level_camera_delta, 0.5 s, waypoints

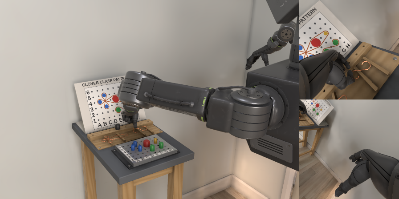R 478 345 1289, 0 100 0, -67 0 74, 81, tips 13 -10 103, 18 89 104, 3 90 105, -11 90 102, -24 88 86. L -62 572 1177, 9 100 4, 28 1 -96, 0, tips 14 -31 90, 15 -49 91, 5 -37 62, -9 -34 55, -18 -33 50. Base. Camera 1378, 0 35 94, 100 -1 0

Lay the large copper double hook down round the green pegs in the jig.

R500500500500500500500 L501512500501500500500t500500500i500501500m500500500r500500500l500500500 B500500500
